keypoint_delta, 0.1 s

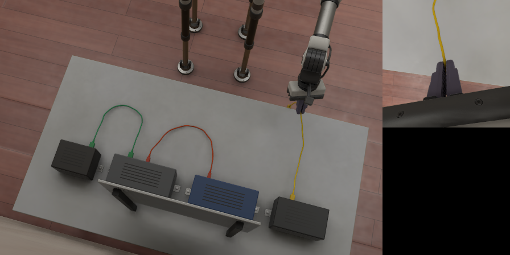R 368 1391 501, 0 93 -37, -100 -3 -8, 4. Base. Camera 1509, -1 95 30, 100 1 0

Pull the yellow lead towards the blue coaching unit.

R476473486518500507510500499
